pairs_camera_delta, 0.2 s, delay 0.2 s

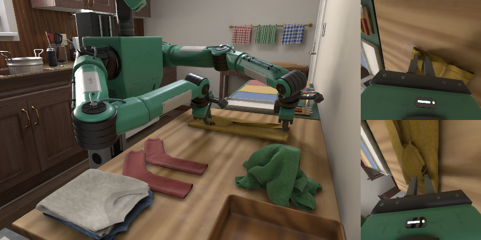R 112 -4 1002, 28 54 79, -33 83 -45, 20. L 402 22 951, 21 67 71, -37 73 -58, 18. Base. Camera 352, -1 -95 -32

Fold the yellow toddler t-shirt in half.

R: position x=-8 y=+1 z=-15 rotation rx=+0.0 ry=-0.1 rz=+0.2 grip=+4 | L: position x=-5 y=-5 z=-10 rotation rx=-2.1 ry=-0.2 rz=+0.5 grip=+4 | base forward=+0 left=+0 turn_left=+0.0
